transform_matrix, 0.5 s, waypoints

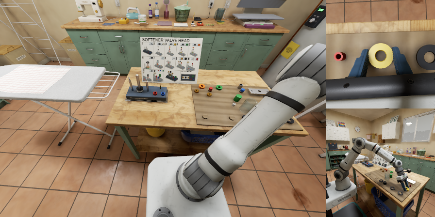R 383 -581 23, -3 -50 -86, -100 6 0, 42. Base. Camera 0 147 527, 63 -3 -77, -5 -100 0
matrix: -0.048 -0.998 -0.028 0.383 -0.863 0.055 -0.502 -0.581 0.503 0.000 -0.864 0.023; gripper: 0.042
base: 0.000 0.000 0.000

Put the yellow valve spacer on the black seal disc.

matrix: -0.006 -1.000 -0.013 0.387 -0.865 0.012 -0.502 -0.554 0.502 0.009 -0.865 0.067; gripper: 0.032
